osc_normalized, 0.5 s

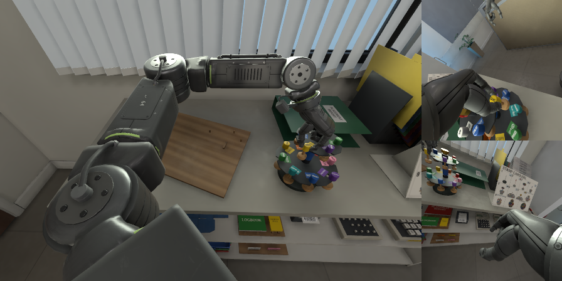R 423 -300 203, -7 26 -96, 97 25 0, 26, tips 13 13 104, 13 66 106, 5 37 62, -8 34 56, -18 33 50. L 520 134 208, 0 0 -100, -27 96 0, 6, tips 13 -24 105, 13 -49 106, 6 -37 56, -8 -35 50, -18 -33 46. Base. Head 49 45. Camera 106 61 554, 46 54 -70, 76 -65 0

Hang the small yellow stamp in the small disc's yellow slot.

[0.000, 0.000, 0.000, 0.000, 0.000, 0.000, 0.37, 0.000, 0.000, 0.000, 0.000, 0.000, 0.000, 0.000, 0.000, 0.000, 0.000, 0.000, 0.000, 0.000, 0.000, 0.000, 0.113, -0.009, -0.018, -0.010, 0.011, 0.000, 1.00, 0.000, 0.000, 0.000, 0.000, 0.000, 0.000, 0.000, 0.000, 0.000, 0.000, 0.000, 0.000, 0.000, 0.000, 0.000, 0.000, 0.000, 0.000, 0.000, 0.000]
